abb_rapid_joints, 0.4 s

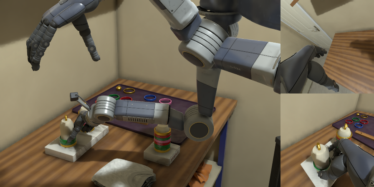R joints 45 11 -22 84 -36 -59 107, 478 -509 74, 59 -18 -79, -29 -96 0, 44, tips 15 6 125, 15 87 126, 6 44 73, -10 42 63, -22 39 58. L joints -65 95 44 75 -77 -98 -5, 513 -39 508, 0 0 -100, -100 0 0, 96, tips 15 12 123, 21 -106 124, 4 -106 125, -13 -107 122, -28 -104 102. Torso joints 709. Base. Camera 571 643 721, -27 -88 -40, -95 30 -1
T_ROB_R: MoveAbsJ [45.2,10.6,-22.1,83.6,-35.5,-58.7,107.0], vmax, fine, tool0;
T_ROB_R: g_MoveTo 44.4;
T_ROB_R: Set_thumb [14.8,6.2,124.7];
T_ROB_R: Set_index [15.1,87.4,125.8];
T_ROB_R: Set_middle [6.2,43.8,72.8];
T_ROB_R: Set_ring [-9.7,41.5,62.9];
T_ROB_R: Set_little [-21.5,39.2,58.0];
T_ROB_L: MoveAbsJ [-65.5,94.9,44.4,74.6,-76.7,-98.4,-5.5], vmax, fine, tool0;
T_ROB_L: g_MoveTo 96.0;
T_ROB_L: Set_thumb [15.1,12.0,123.1];
T_ROB_L: Set_index [21.1,-105.7,124.2];
T_ROB_L: Set_middle [4.0,-106.2,125.3];
T_ROB_L: Set_ring [-12.5,-106.9,121.5];
T_ROB_L: Set_little [-28.1,-104.4,102.2];
Set_torso [709.3];
Set_base [0.0,0.0,0.0];

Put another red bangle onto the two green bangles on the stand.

T_ROB_R: MoveAbsJ [49.1,2.8,-18.4,100.4,-32.5,-63.7,96.0], vmax, fine, tool0;
T_ROB_R: g_MoveTo 44.6;
T_ROB_R: Set_thumb [14.7,6.4,124.7];
T_ROB_R: Set_index [15.2,87.5,125.8];
T_ROB_R: Set_middle [6.2,43.7,74.1];
T_ROB_R: Set_ring [-9.7,40.5,65.2];
T_ROB_R: Set_little [-21.5,39.2,59.0];
T_ROB_L: MoveAbsJ [-65.5,94.9,44.4,74.5,-76.7,-98.4,-5.4], vmax, fine, tool0;
Set_base [0.1,-0.1,0.0];
